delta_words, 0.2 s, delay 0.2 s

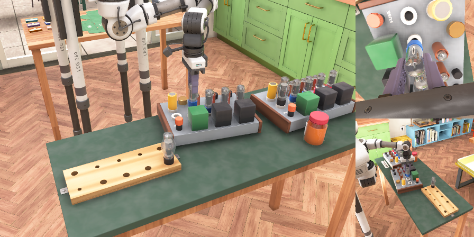R 46 556 1059, 0 100 0, -26 0 96, 28. Base. Camera 729, -1 54 84, 100 1 0

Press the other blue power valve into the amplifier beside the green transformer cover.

R down 5 tipaway 0 close 28 B500500500
